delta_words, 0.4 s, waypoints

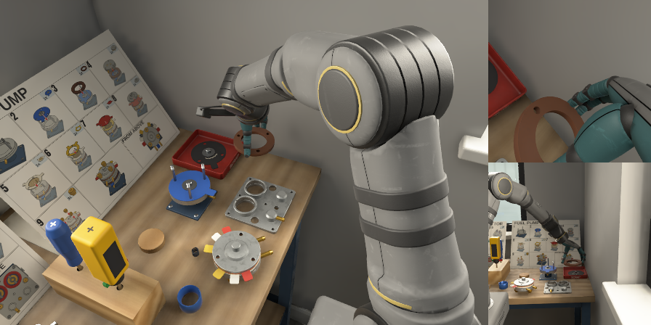R 5 521 622, 1 100 1, 30 -1 96, 81, tips 12 -13 102, 18 83 105, 3 83 106. Base. Camera 638, -2 69 72, 100 3 0

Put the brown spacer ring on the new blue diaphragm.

R left 135 down 3 near 70 cw 3 close 13t500511502i500492502m500497500 B500500500
